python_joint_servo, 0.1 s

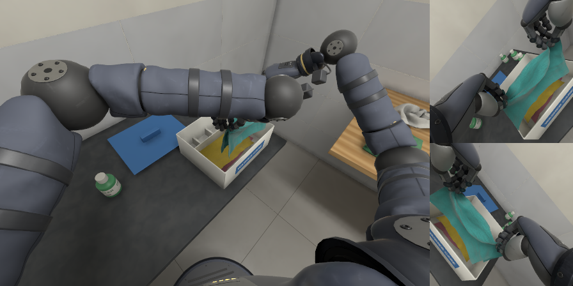R joints 43 54 -16 99 84 -82 -28, 555 -312 254, 15 7 -99, 62 77 15, 0, tips 15 41 123, 20 54 125, 4 53 124, -13 50 122, -28 52 109. L joints 101 -15 -93 89 61 -107 110, 458 -157 253, 13 10 -99, -97 -21 -15, 0, tips 16 -42 123, 21 -54 126, 4 -54 125, -12 -49 122, -28 -50 109. Torso joints 698. Base. Head -15 50. Camera 125 -20 605, 62 -17 -77, -26 -97 0
right.servo_j([0.752, 0.938, -0.275, 1.724, 1.469, -1.431, -0.484])
right.gripper.move(0.000)
right.move_thumb(0.015, 0.041, 0.123)
right.move_index(0.020, 0.054, 0.125)
right.move_middle(0.004, 0.053, 0.124)
right.move_ring(-0.013, 0.050, 0.122)
right.move_little(-0.028, 0.052, 0.109)
left.servo_j([1.765, -0.258, -1.625, 1.551, 1.059, -1.860, 1.923])
left.gripper.move(0.000)
left.move_thumb(0.016, -0.042, 0.123)
left.move_index(0.021, -0.054, 0.126)
left.move_middle(0.004, -0.054, 0.125)
left.move_ring(-0.012, -0.049, 0.122)
left.move_little(-0.028, -0.050, 0.109)
torso.move(0.698)
base.move(0.000, 0.000, 0.000)
head.move(-0.264, 0.873)

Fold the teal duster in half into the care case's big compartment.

right.move_thumb(0.016, 0.049, 0.120)
right.move_index(0.020, 0.047, 0.122)
right.move_middle(0.004, 0.052, 0.123)
left.move_thumb(0.017, -0.051, 0.120)
left.move_index(0.020, -0.047, 0.123)
left.move_middle(0.004, -0.052, 0.124)
left.move_little(-0.028, -0.051, 0.109)
